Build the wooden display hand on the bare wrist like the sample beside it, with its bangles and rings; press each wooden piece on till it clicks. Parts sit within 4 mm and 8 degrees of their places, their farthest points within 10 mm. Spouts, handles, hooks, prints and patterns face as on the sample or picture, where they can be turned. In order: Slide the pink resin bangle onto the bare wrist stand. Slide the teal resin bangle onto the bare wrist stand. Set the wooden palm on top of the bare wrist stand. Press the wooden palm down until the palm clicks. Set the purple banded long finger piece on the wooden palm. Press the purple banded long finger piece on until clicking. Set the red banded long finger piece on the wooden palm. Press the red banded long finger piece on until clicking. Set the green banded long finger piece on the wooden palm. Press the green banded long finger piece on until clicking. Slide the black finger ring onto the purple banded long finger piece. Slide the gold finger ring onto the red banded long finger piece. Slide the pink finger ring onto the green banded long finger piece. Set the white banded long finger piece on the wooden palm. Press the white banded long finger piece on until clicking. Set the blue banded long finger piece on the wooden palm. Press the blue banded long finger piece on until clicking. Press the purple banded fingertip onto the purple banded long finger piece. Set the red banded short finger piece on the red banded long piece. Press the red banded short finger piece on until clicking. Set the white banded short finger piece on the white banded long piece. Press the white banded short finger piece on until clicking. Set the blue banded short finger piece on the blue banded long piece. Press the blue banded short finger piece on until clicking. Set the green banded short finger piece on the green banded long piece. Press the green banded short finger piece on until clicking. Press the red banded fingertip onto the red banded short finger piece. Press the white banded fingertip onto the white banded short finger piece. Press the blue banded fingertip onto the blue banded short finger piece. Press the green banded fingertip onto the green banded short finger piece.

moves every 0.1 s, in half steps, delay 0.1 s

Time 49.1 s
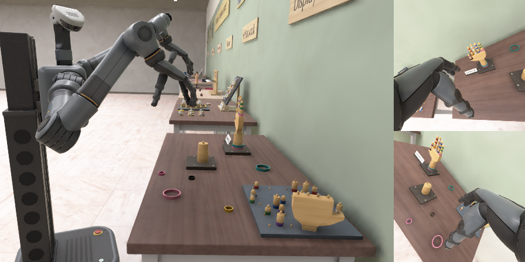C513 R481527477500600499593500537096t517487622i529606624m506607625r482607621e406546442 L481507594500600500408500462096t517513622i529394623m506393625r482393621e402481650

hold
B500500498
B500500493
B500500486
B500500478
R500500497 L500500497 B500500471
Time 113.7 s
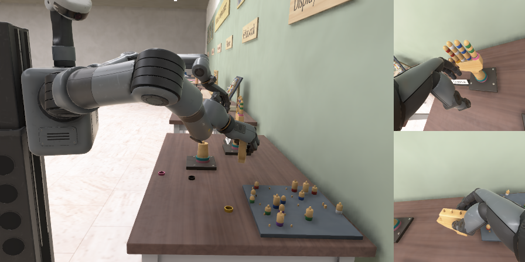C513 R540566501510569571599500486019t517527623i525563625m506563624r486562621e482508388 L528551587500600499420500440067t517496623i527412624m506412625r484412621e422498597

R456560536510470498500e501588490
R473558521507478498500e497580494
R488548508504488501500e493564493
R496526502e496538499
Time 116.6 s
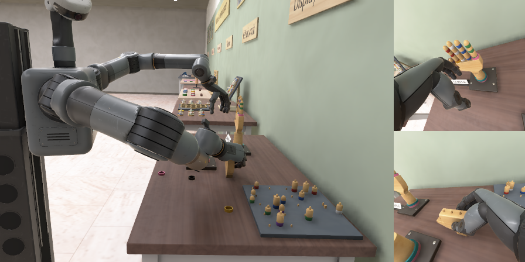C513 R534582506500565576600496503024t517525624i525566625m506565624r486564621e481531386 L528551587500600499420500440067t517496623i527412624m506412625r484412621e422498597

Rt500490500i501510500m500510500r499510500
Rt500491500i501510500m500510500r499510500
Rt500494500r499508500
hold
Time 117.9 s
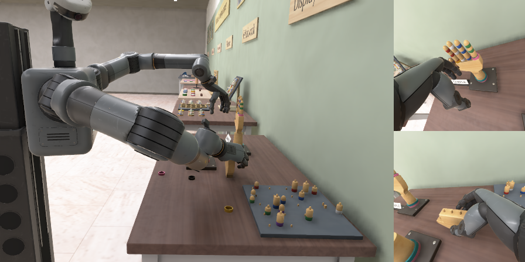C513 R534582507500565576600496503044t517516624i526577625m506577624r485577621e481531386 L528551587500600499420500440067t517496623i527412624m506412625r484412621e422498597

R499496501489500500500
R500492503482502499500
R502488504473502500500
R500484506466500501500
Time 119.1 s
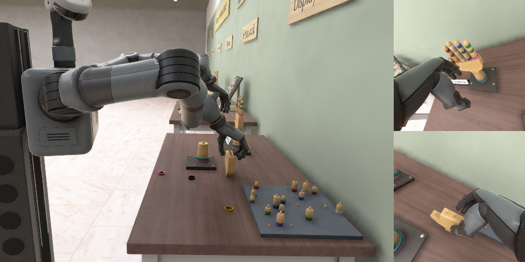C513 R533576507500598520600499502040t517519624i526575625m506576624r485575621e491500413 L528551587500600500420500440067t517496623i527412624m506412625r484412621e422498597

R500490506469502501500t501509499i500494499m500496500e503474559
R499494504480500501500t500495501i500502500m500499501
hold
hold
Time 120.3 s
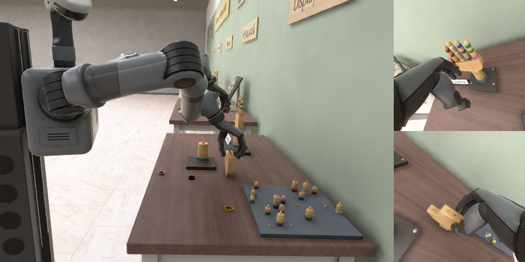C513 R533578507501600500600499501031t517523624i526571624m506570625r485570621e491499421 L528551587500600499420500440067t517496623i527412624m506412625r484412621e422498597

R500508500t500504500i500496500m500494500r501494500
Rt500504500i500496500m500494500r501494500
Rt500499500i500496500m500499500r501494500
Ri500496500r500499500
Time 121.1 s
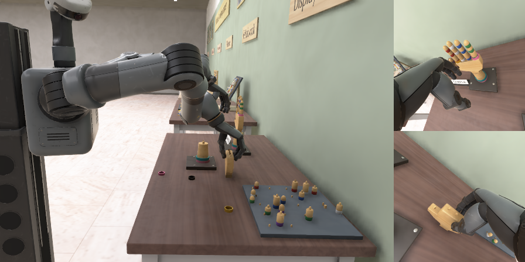C513 R533579507501600500600499501023t517525624i525565625m506565625r486562621e492499421 L528551587500600499420500440067t517496623i527412624m506412625r484412621e422498597

R500486500t503533488i499483494m500490497r500495498
R500472503m500490496
R500456511i499482494
R503442530e494474522
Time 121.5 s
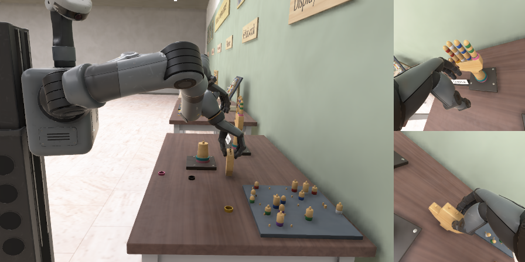C513 R533575507501600500600499501019t518528623i525565624m506563624r486562621e491497421 L528551587500600499420500440067t517496623i527412624m506412625r484412621e422498597

R502436548e493472537
R496436567e494478551
R488440576500498500500e493482561
R475446575e490482561
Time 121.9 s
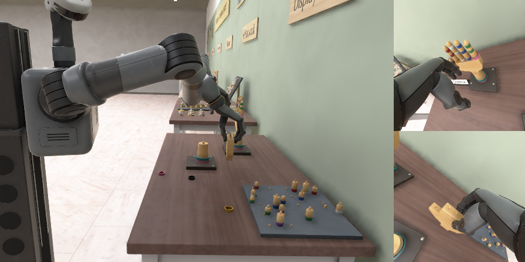C513 R533562519500600500600500502019t517528623i525565624m506563624r486562621e490492432 L528551587500600500420500440067t517496623i527412624m506412625r484412621e422498597

R459452568e487482556
R443458559e485482546
R431464551500498500500e485480537
R427474536e487482526
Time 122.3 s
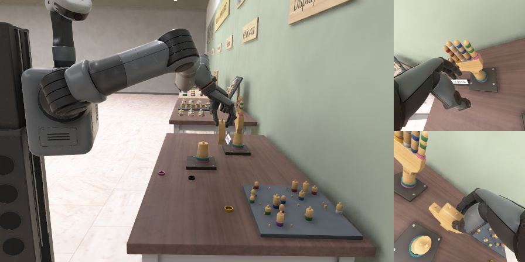C513 R523552533500600500600500502019t517528623i525565624m506563624r486562621e486488442 L528551587500600499420500440067t517496623i527412624m506412625r484412621e422498597

R427486520e488484516
R447504508e493492507
R469516501
R487514499
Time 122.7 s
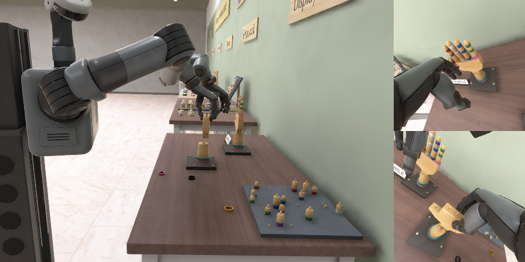C513 R509550537501600500600499503019t517528623i525564624m506563624r486562621e485486445 L528551587500600499420500440067t517496623i527412624m506412625r484412621e422498597

R497506500
hold
hold
R501498499501498501500
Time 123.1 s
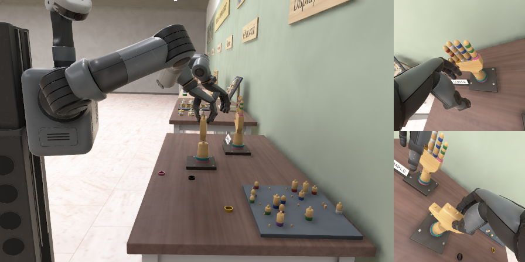C513 R508552537500600500600500503019t517528623i525564624m506563624r486562621e485486445 L528551587500600499420500440067t517496623i527412624m506412625r484412621e422498597

R503500497504490501500
R506502497506482500500
R504506496504486498500
R501508499
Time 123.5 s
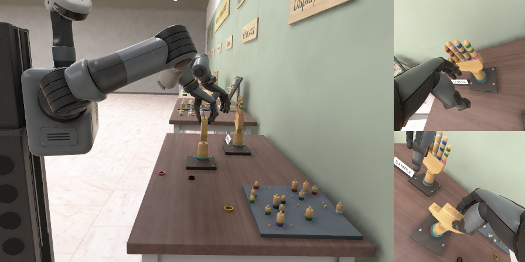C513 R509553537500600503599499512019t517528623i525564624m506563624r486562621e486487441 L528551587500600499420500440067t517496623i527412624m506412625r484412621e422498597

R500510500
R500510500
R499514499
R500500500
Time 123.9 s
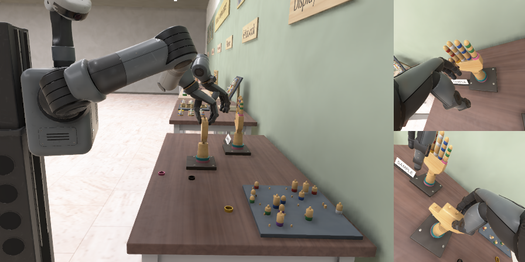C513 R509553537501600503599499513019t518528623i525565624m506563624r486561621e487488441 L528550587500600500420500440067t517496623i527412624m506412625r484412621e422498597

hold
hold
R499500499
hold
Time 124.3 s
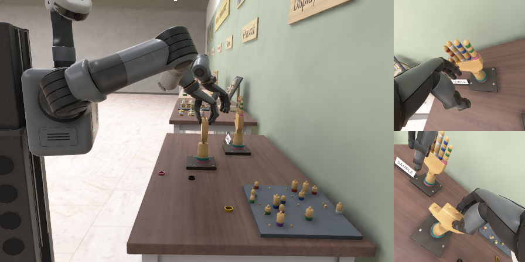C513 R509553537500600503599499513019t518528623i525565624m506563624r486561621e487488441 L528551587500600499420500440067t517496623i527412624m506412625r484412621e422498597

hold
R500494500
R500490500
hold
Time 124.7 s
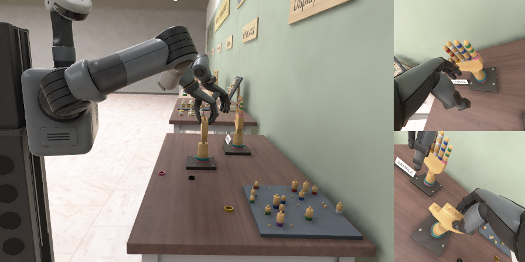C513 R509552537500600503599499512019t518528623i525565624m506563624r486561621e486487441 L528551587500600499420500440067t517496623i527412624m506412625r484412621e422498597

hold
hold
R497500500499502501500
R494502500496506504500
R493502502494508503500r500497499
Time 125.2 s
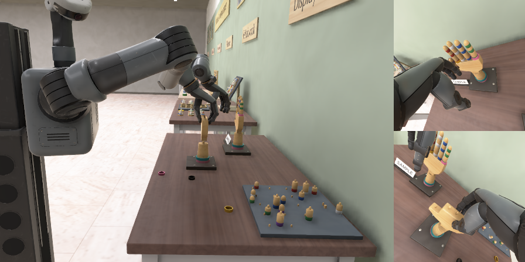C513 R509552537499600502599500511019t518528623i525565624m506563624r486561621e486487442 L528551587500600499420500440067t517496623i527412624m506412625r484412621e422498597

R499504501
R500508500
R501510499
R499512499
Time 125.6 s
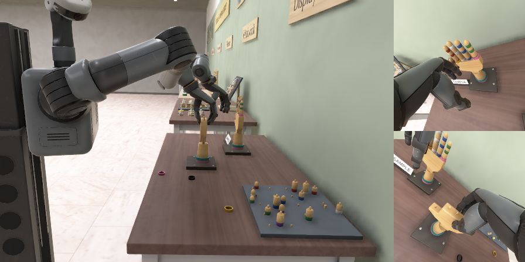C513 R509553537499600500600501508019t517528623i525564624m506563624r486562621e486488443 L528551587500600499420500440067t517496623i527412624m506412625r484412621e422498597

R500516500
R500500500
hold
hold
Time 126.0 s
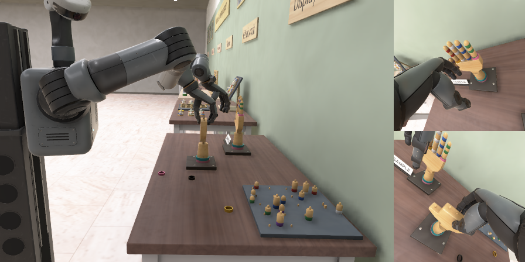C513 R508553537499600500600501508019t517528623i525564624m506563624r486562621e486488443 L528551587500600499420500440067t517496623i527412624m506412625r484412621e422498597

R500500500
hold
hold
R499496499
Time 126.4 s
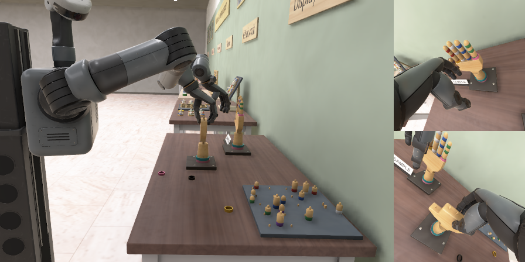C513 R509553537499600500600501508019t517528623i525564624m506563624r486562621e486488443 L528551587500600499420500440067t517496623i527412624m506412625r484412621e422498597

R499492499
R500492500
R500494500
hold
